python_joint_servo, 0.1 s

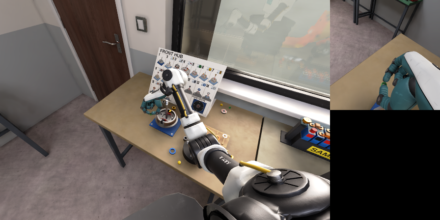R joints 35 16 87 59 -103 -28, 523 -193 117, -24 25 -94, 63 77 5, 1, tips 18 34 106, 19 56 108, 6 44 67, -10 41 60, -21 40 54. Torso joints 400. Base. Head -27 46. Camera 70 -40 653, 61 -31 -73, -45 -89 0
arm.servo_j([0.611, 0.273, 1.511, 1.022, -1.794, -0.496])
arm.gripper.move(0.001)
arm.move_thumb(0.018, 0.034, 0.106)
arm.move_index(0.019, 0.056, 0.108)
arm.move_middle(0.006, 0.044, 0.067)
arm.move_ring(-0.010, 0.041, 0.060)
arm.move_little(-0.021, 0.040, 0.054)
torso.move(0.400)
base.move(0.000, 0.000, 0.000)
head.move(-0.472, 0.804)

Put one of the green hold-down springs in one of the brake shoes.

arm.servo_j([0.785, 0.262, 1.219, 1.008, -1.848, -0.724])
arm.gripper.move(0.000)
arm.move_thumb(0.018, 0.036, 0.105)
arm.move_index(0.020, 0.053, 0.107)
arm.move_little(-0.021, 0.040, 0.055)
